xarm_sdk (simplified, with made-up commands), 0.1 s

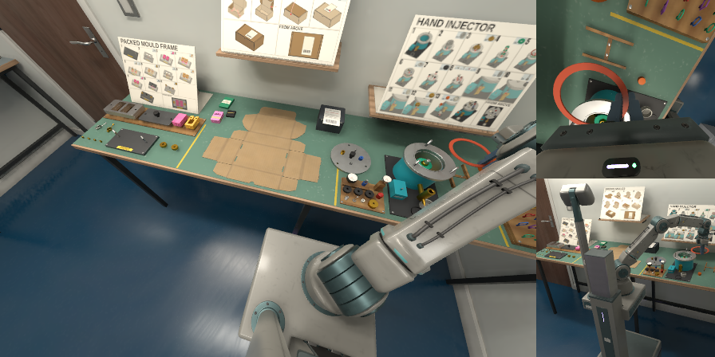R 522 -441 156, 0 -1 -100, -92 -39 0, 11. Base. Camera -10 168 635, 51 14 -85, 26 -97 0
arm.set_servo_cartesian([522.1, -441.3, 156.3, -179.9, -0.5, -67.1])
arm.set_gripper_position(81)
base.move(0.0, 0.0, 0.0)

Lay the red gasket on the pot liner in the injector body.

arm.set_servo_cartesian([510.3, -385.6, 163.2, -179.8, 0.0, -56.1])
arm.set_gripper_position(0)
base.move(0.1, 0.0, 0.0)
